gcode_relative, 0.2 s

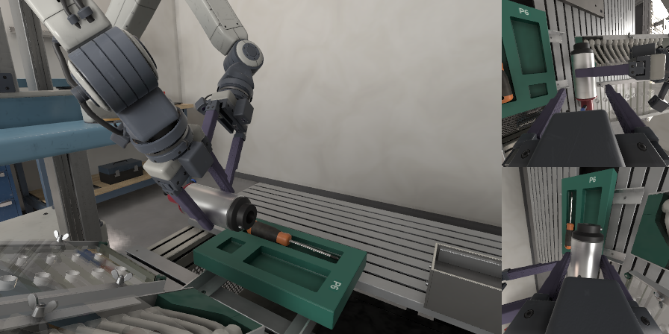R 754 68 195, 0 57 -82, 0 -82 -57, 54. L 718 107 237, 20 -63 -75, 0 -77 64, 75. Camera 1042 -245 384, -55 78 -29, 82 57 -1

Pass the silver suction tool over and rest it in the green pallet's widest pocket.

T1 G91 G1 X-0.2 Y-0.5 Z-0.3 A0.0 B0.0 C0.0 S44.3
T2 G91 G1 X2.6 Y-5.0 Z-5.2
